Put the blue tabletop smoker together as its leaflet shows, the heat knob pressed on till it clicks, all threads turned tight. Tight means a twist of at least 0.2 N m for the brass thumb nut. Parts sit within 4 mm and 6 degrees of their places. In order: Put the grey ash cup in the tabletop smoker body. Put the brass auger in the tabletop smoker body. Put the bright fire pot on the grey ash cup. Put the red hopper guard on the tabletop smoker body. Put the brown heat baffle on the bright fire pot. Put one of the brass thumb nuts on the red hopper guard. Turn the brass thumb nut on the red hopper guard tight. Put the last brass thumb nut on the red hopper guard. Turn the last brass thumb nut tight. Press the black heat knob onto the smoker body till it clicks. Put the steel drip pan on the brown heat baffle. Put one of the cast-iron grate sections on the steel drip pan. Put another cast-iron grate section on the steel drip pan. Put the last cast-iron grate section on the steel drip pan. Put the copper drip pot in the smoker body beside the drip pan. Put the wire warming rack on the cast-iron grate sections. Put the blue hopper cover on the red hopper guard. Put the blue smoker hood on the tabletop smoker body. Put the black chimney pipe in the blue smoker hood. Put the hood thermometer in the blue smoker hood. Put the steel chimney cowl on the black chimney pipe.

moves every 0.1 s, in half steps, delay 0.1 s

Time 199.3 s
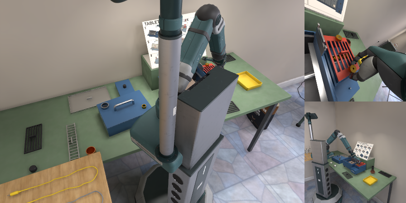C543 R600698525502600499558499581013t505527625i526564626m507545570e551578455

Rt507513499i495487497
Rt512516497i491483494
Rt514511499i493487496
Rt514511498
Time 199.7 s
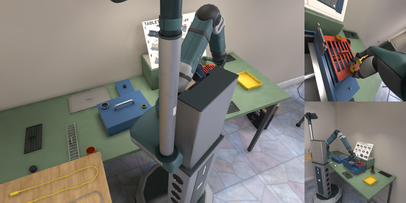C543 R600698525502600499558499581002t503533625i528557625m507545570e551578455

Ri494488495
Rt514512497i493487494
Rt514513495i493487493
Rt514515495i494486493
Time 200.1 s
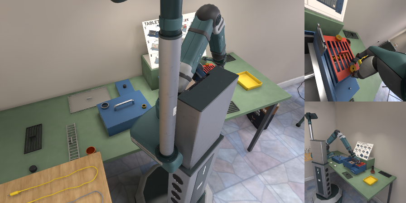C543 R600698526502600499558499581005t505531625i526558626m507545570e551578455

Rt514516494i495485493
Ri496484494
Rt511518494
Rt504500500i497501500
